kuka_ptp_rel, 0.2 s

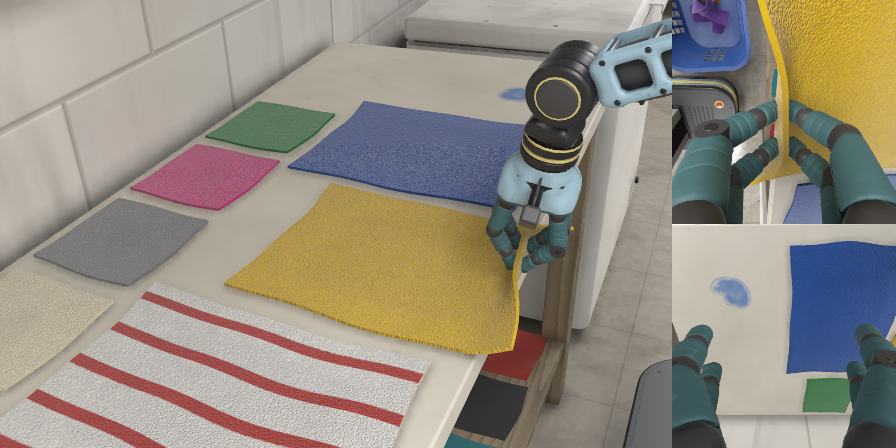R joints 116 4 -101 63 -63 94 147, 507 16 280, 0 0 -100, 0 100 0, 112, tips 19 -66 131, 19 66 131, -19 66 131, -19 -66 131. L joints 49 106 -73 113 -83 54 10, 355 473 46, 18 -11 -98, 98 9 17, 0, tips 19 5 132, 19 -8 130, -19 -8 131, -19 7 132. Torso joints 702. Camera 192 1217 536, 41 -75 -51, -89 -44 -6

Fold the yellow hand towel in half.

L: PTP_REL {A1 1.34, A2 -8.36, A3 4.75, A4 -9.86, A5 2.08, A6 13.93, A7 -0.91}
